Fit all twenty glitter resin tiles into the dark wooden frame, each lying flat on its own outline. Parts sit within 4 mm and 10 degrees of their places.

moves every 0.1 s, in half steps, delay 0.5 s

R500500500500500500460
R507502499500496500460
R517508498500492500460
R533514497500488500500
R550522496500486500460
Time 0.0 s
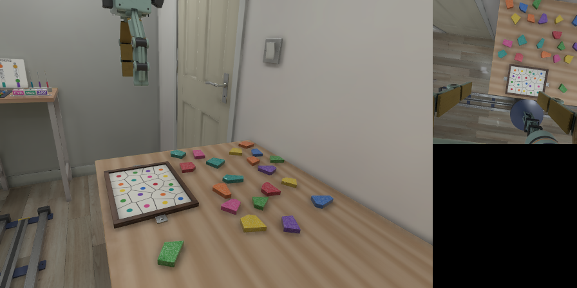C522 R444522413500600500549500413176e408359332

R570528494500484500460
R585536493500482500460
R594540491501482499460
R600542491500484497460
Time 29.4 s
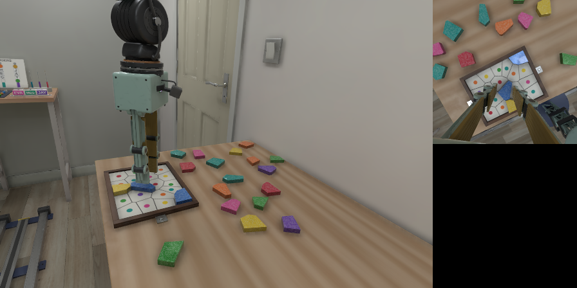C522 R462572382500600500491500400053e436378345

R610502487500496497500
R608502486499496496500
R607502487499494496500
R604504487
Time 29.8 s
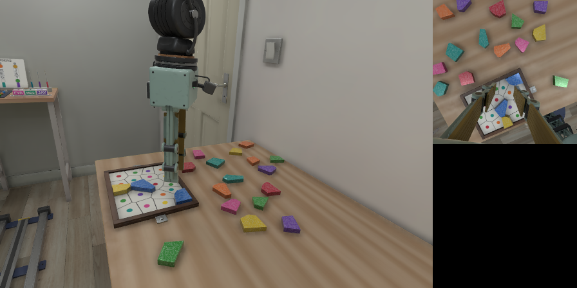C522 R482569379499600500494500400054e447379338

R600510488500496494500
R585516490500496494500
R570520491500496497500
R551522494500496497500
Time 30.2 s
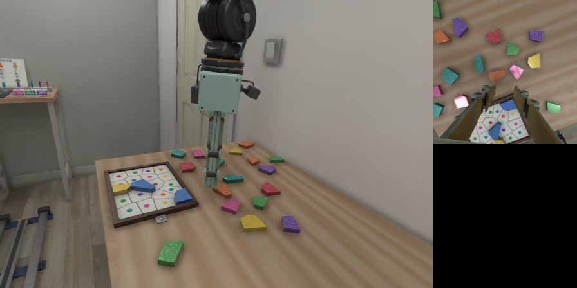C522 R505569376498600500498500400054e459385334

R531522496500496494500
R514514501500498494500
R503508500
hold
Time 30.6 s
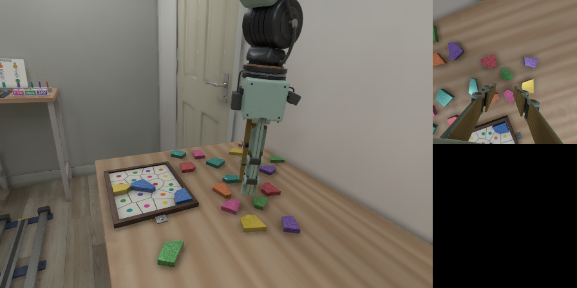C522 R526571374498600500501500400054e471392330

R497500500
hold
hold
R500510500
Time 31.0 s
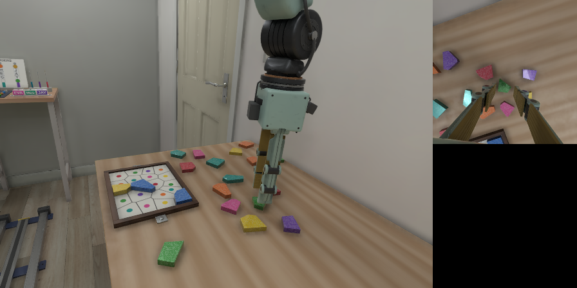C522 R535575373499600500504500400054e476398330

R500520500
R500524500
R500518500
R500514500
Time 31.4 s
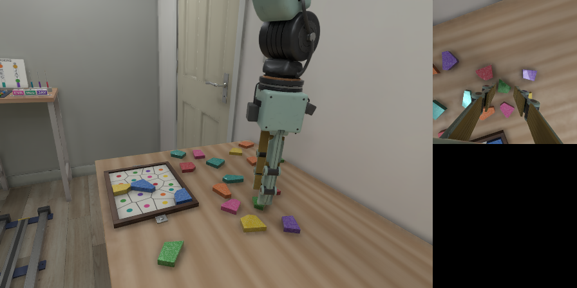C522 R534575373500600500504500400054e476397330

R500510500
hold
hold
R500502500500500500485
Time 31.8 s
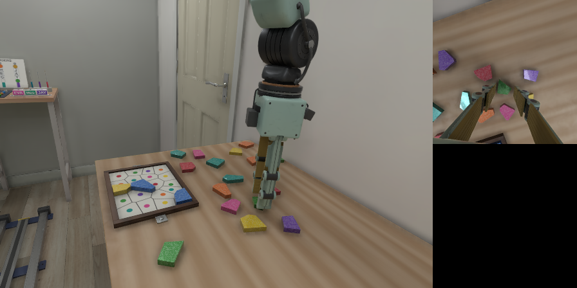C522 R534579373500600500504500400054e478400332

hold
hold
hold
R500498500
R500490500
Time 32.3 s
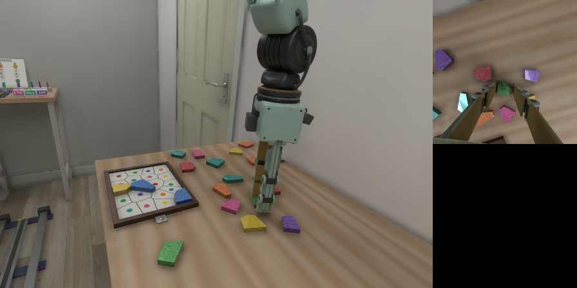C522 R534581373500600500504500400054e478401332

R499478501500502500500
R491466502500510500500
R481458506500518500500
R466458510500526500500
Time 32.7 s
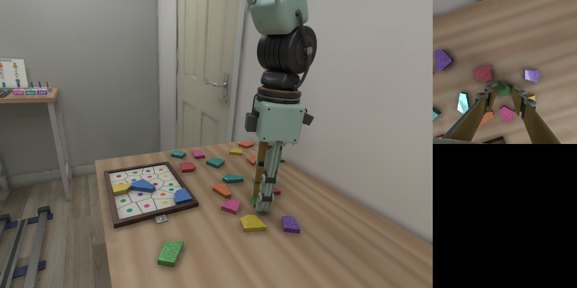C522 R534581373500600500504500400042e478401332

R451466512499532501500
R438476515499534501500
R428484519500534503500
R420492521500534503500
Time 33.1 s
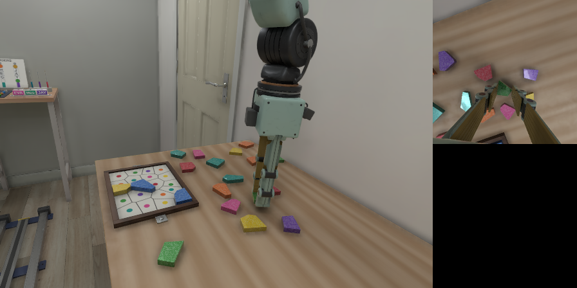C522 R534577373500600500500500400042e476398331

R415498520500534503500
R417500521500534503500
R415500522500534503500
R415500522500534503500
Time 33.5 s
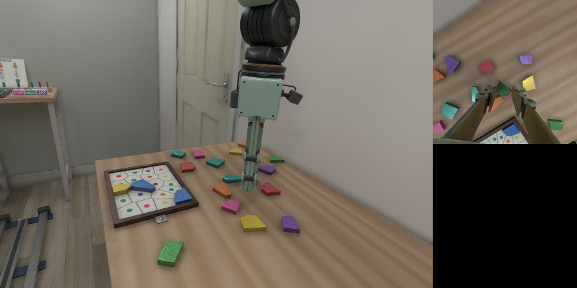C522 R524569376501600500477500403042e468390331

R417500521500534503500
R418502520501534504500
R423508519501534504500
R434514516500534503500
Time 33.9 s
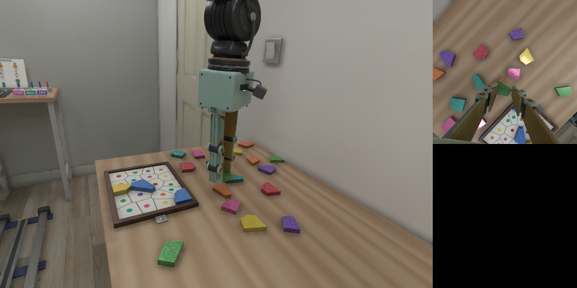C522 R506568380501600500453501412042e458385336

R445518514500534503500
R461520511500528503500
R476518506501522501500
R489514502501514501500
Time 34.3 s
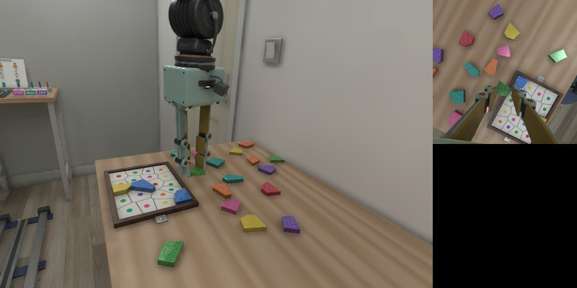C522 R488568385501600500432501427042e447382341

R497508500
hold
hold
hold
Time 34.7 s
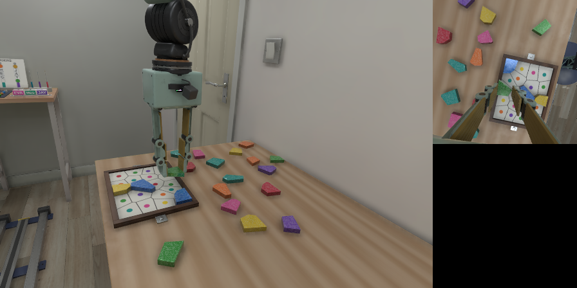C522 R475572388501600499416500446042e442382346

hold
R500506500500498500500
R500514500
R501520501
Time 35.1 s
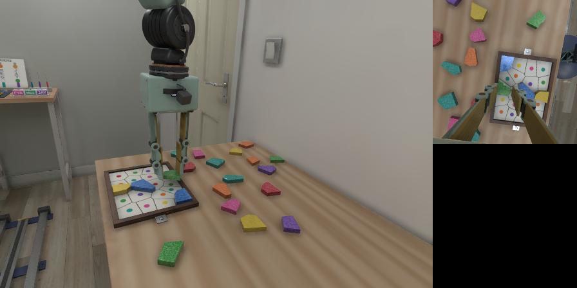C522 R474574388500600500413500451042e442384347

R501520501
R501516501
R501510501500500500510
R500504500500500500505
hold
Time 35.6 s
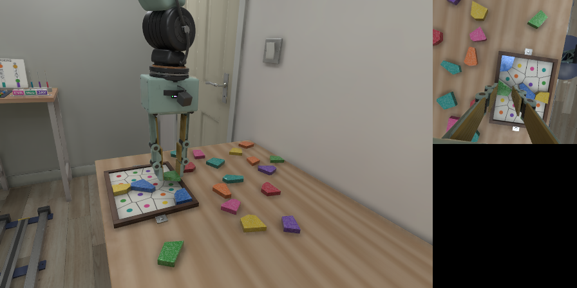C522 R474575388500600500413500451042e443384348

hold
R500498500
R500490500
R501482499
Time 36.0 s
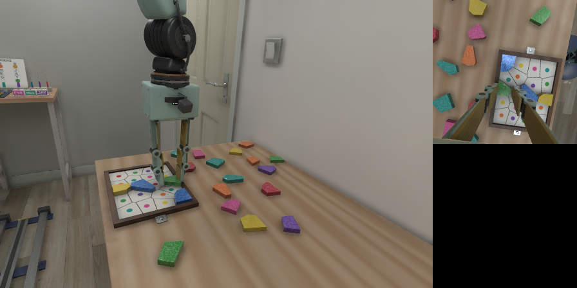C522 R474579389500600500413500451042e445387350

R510474499500502500500
R520474498500506500505
R536476498500510500500
R550480496500512500500
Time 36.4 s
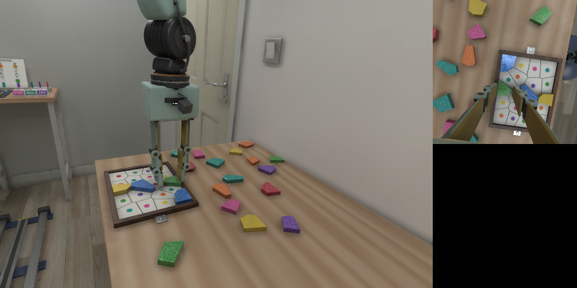C522 R474579389500600500413500451047e444387349

R568486495500512500500
R578490494500512500500
R583498493500512500500
R580506493501510499500
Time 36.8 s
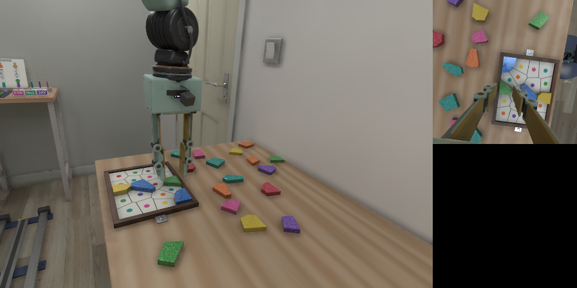C522 R477573388500600500412500453047e444384346

R571514492500510497500
R560516495500512497500
R541514498500510497500
R527514497500508497500
